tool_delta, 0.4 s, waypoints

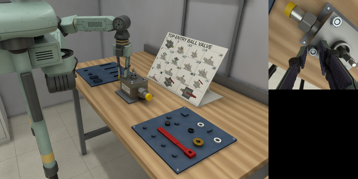R -58 422 1015, 0 100 0, 92 0 -39, 26. Base. Camera 534, 0 46 89, 100 0 0

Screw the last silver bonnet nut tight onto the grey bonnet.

R499498500500500407500 B500500500
